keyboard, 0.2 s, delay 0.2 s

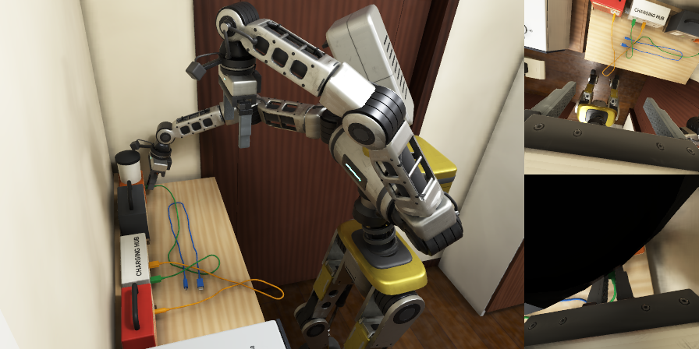R -349 876 1179, -32 94 -10, -29 0 96, 13. L -34 407 755, 0 100 0, -30 0 95, 110. Base. Camera 1777, 3 57 82, 100 -5 0

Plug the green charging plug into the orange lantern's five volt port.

R> a7 s2 x13 B 0 0 -0.1
